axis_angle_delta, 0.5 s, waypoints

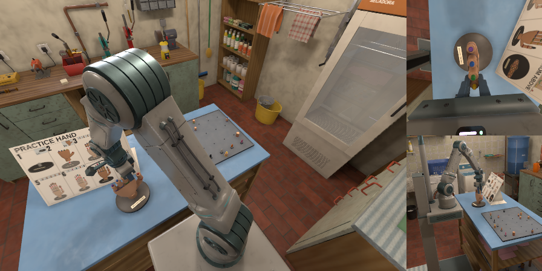R 439 207 155, 1 -1 -100, 96 27 1, 17. Base. Camera -10 109 776, 58 -35 -74, -51 -86 0

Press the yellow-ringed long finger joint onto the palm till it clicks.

position: 0.0 0.0 0.0; gripper: 2.9
